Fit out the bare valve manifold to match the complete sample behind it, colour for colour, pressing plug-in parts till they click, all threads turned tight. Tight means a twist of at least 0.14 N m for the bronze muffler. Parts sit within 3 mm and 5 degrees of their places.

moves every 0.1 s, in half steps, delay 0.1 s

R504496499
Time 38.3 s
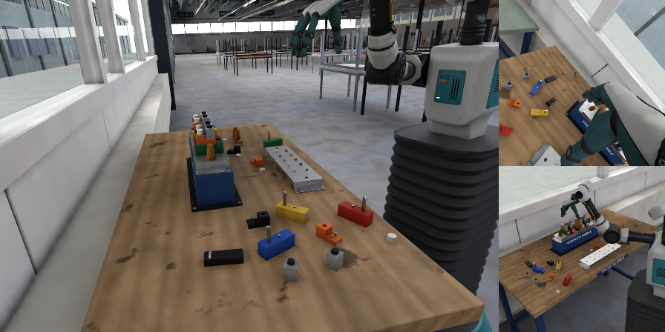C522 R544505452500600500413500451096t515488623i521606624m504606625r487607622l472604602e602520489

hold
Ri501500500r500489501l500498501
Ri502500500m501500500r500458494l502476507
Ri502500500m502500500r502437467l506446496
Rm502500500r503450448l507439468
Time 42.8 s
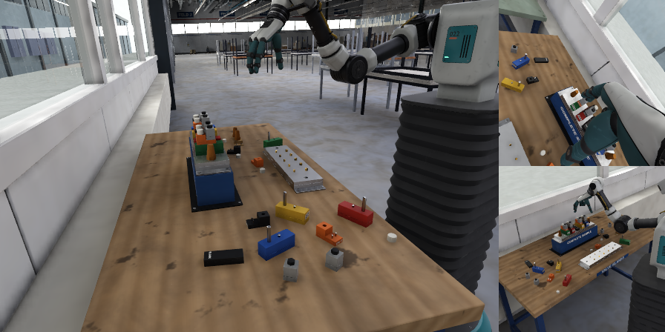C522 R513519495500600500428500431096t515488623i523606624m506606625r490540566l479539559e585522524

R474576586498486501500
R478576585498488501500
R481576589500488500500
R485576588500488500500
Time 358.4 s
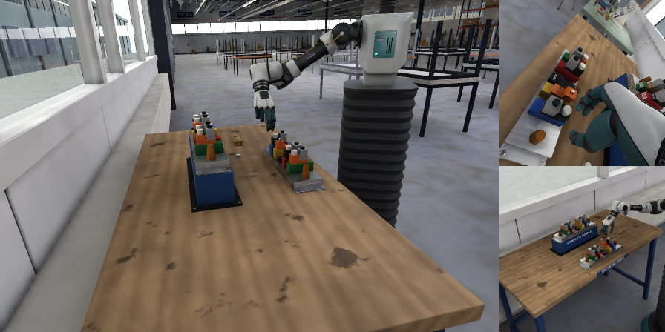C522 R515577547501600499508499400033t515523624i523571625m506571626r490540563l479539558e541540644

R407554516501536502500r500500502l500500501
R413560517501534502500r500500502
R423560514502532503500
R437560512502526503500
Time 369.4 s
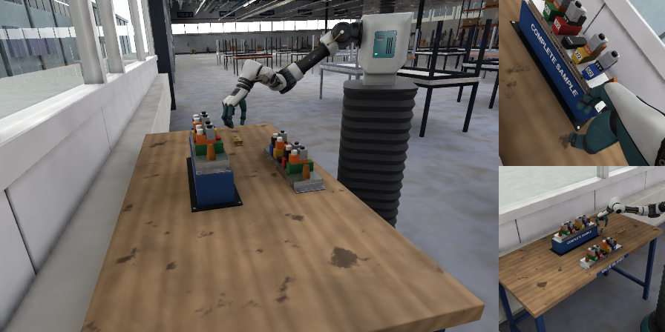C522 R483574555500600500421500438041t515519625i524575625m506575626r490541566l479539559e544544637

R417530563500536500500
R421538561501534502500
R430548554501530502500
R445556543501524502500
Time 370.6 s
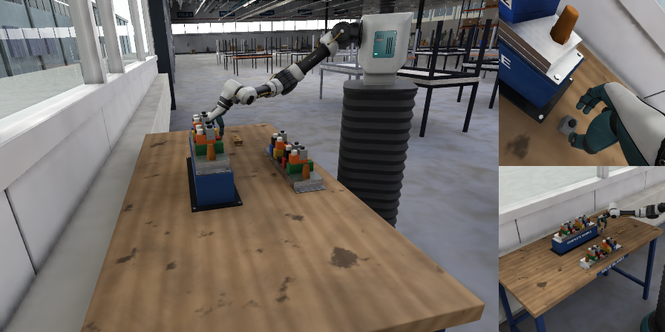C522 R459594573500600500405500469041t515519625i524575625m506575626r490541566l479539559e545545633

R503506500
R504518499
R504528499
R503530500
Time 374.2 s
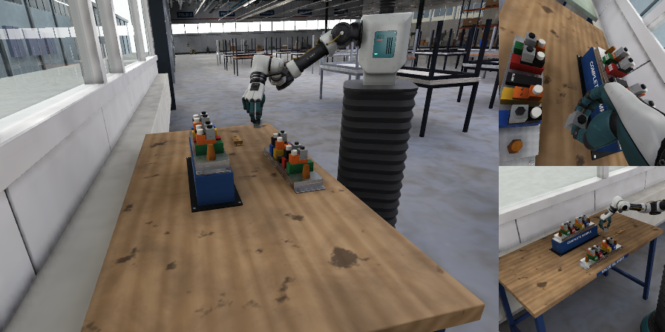C522 R507569546500600500469500405021t515530624i524566625m505566625r490543556l478541551e542540642

R600496444499444498500
R594510448500448497500
R581522455500456500500
R561536468500468500500
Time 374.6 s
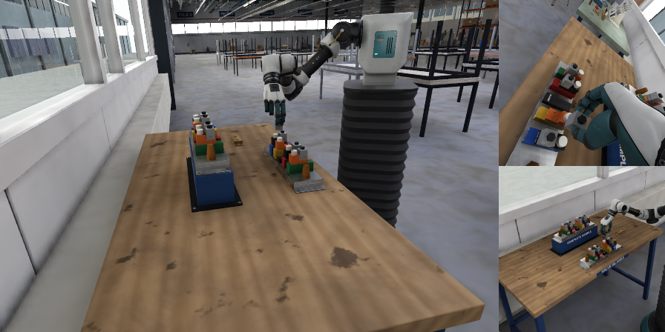C522 R528569534500600500510500400021t514530624i524566625m505566625r490543556l478541551e550551628

R531538485500484500500
R509530498
R502514503
hold
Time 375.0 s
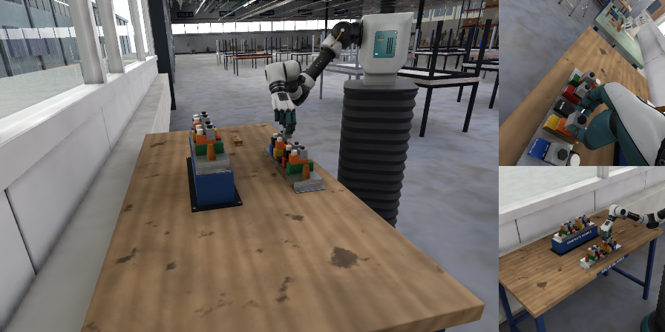C522 R534576531500600500520500402021t514530624i524566625m505566625r490543556l478541551e557556621

hold
R503496500
R503498500
R501504502498500497500
R500510503498498494500
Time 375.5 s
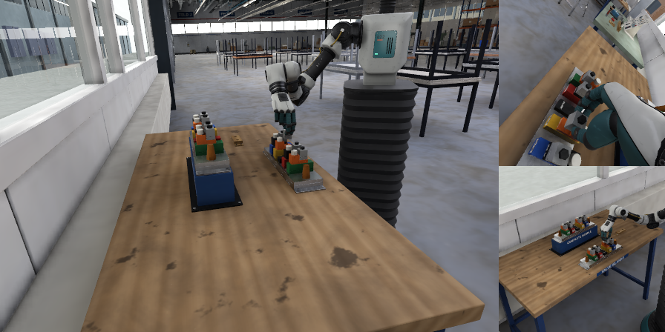C522 R534577531500600500520500402021t514530624i524566625m505566625r490543556l478541551e557557622

R500512503
R503512500
R504510499
R503508500t502533486
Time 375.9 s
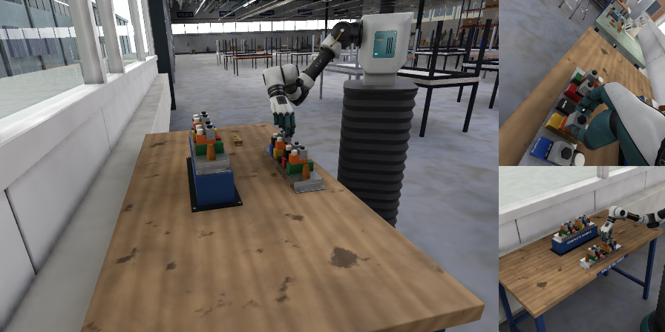C522 R533580531503600499521499402021t514530624i524566625m505565625r490543556l478541551e557557623

R503508500
R503512500
R501514502
R501518502
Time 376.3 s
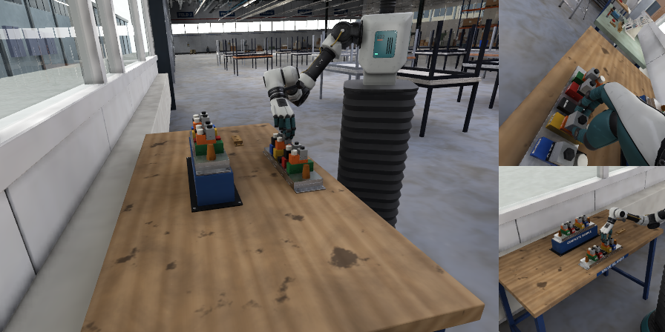C522 R534582531503600499521499402021t513530624i524565625m505566625r490543556l478541551e558557623

R503522500
R503524500
R501524502
R501516502
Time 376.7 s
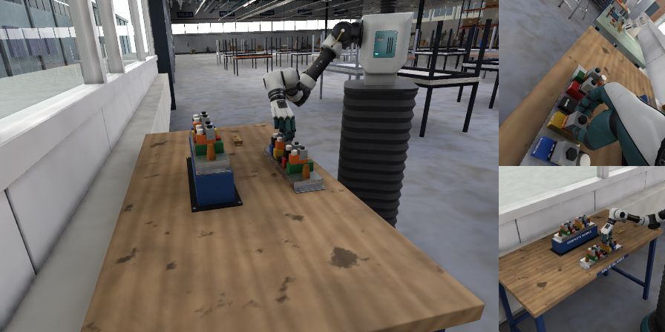C522 R534583531502600498521498402021t513530624i524565625m505566625r490543556l478541551e558558623

R501510502502500499500t505533486
R501506502
R503500500
R503496500
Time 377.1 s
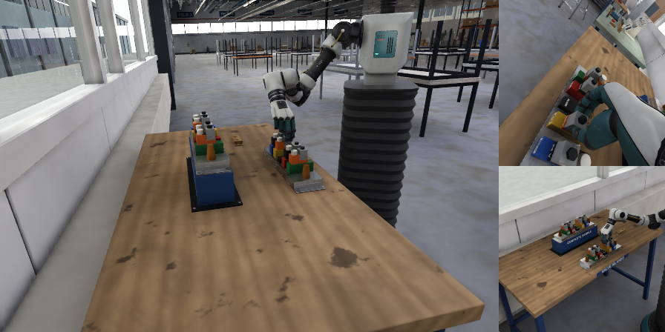C522 R534583531502600498521498402021t513530624i524565625m505566625r490543556l478541551e558558623

hold
hold
hold
R503496500t504525491i498487496m500487495
Rt501509498i499495499m500495499
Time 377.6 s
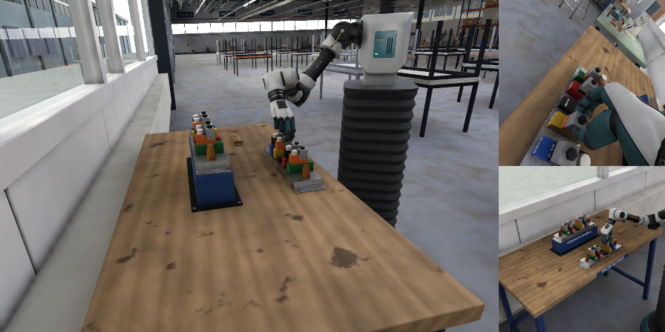C522 R534583531503600499521498402021t513530624i524565625m505566625r490543556l478541551e558558623

Rt500499500i500501500m500501500
R503494500t500497500i500503500m500503500
R504480502t500496500i500504500m500504500
R508462507m500503500
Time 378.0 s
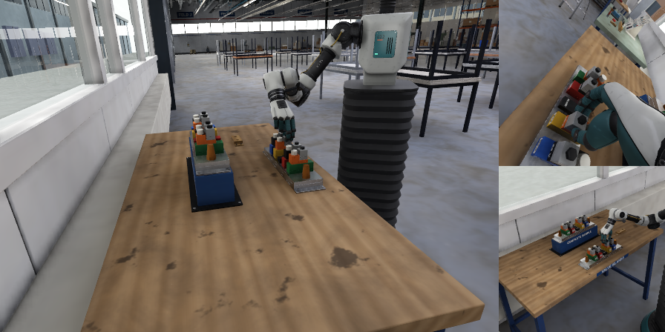C522 R534583531503600499521499402026t513527624i524568625m505568626r490543556l478541551e558558623

R516442518t500497500i500501500m500501500r500499501l500499501
R525432531502500503500t501498500r500500503l501498503
R531426539501500504500m501499500r500499504l501498505
R531432539t501500500r500498507
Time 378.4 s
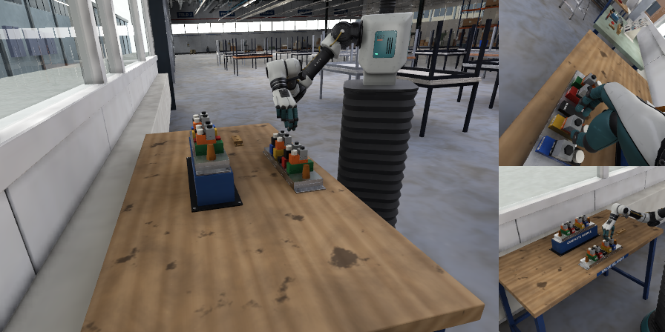C522 R537572535501600499521499402031t514524624i524570625m505570626r490543558l478540553e554555627

R527456533501500502500t501500500
R520478520r500500503l500500502
R512492509r500500502
Rr500500502l500500502
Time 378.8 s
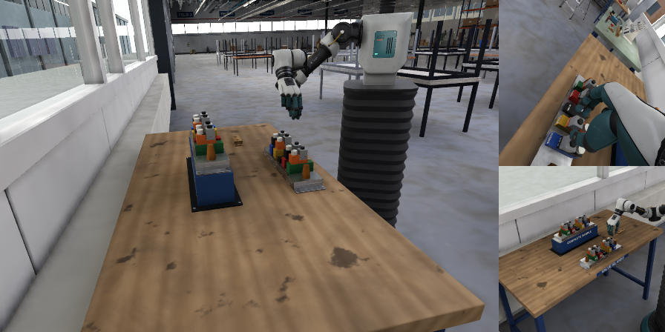C522 R541564541500600500521500402031t515523624i524570625m506569626r490541564l479539557e548549635

hold
Rr500499501l500500502
hold
hold
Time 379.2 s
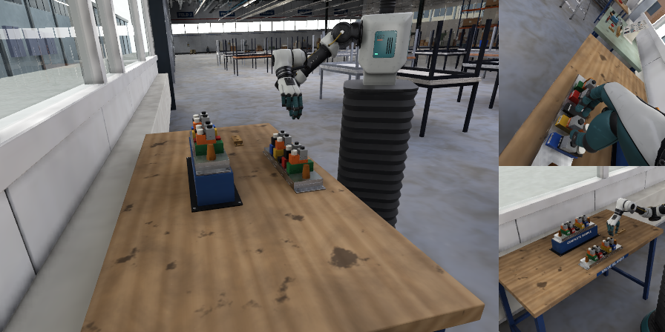C522 R541564541500600500521500402031t515523624i524570625m506569626r490540566l478539559e548549635

hold
hold
hold
hold
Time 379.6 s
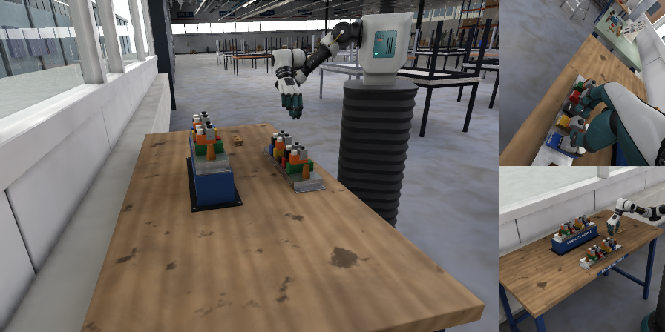C522 R541564541500600500521500402031t515523624i524570625m506569626r490540566l478539560e548549635

done
